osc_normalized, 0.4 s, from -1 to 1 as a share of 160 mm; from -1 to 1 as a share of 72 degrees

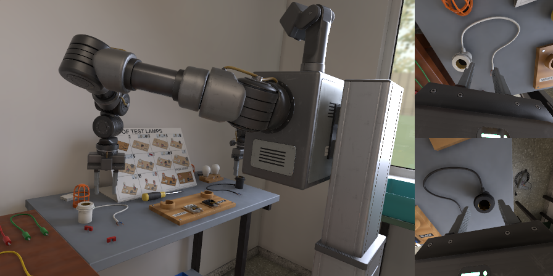R 488 -339 80, 0 0 -100, -1 -100 0, 63. L 530 345 96, 0 0 -100, -49 -87 0, 41. Base. Camera -284 787 403, 66 -74 -12, -73 -67 9

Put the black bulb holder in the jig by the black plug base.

[0.000, 0.000, 0.000, 0.000, 0.000, 0.000, -0.14, -0.149, 0.283, 0.000, 0.001, 0.000, 0.232, 0.26, 0.000, 0.000, 0.000]
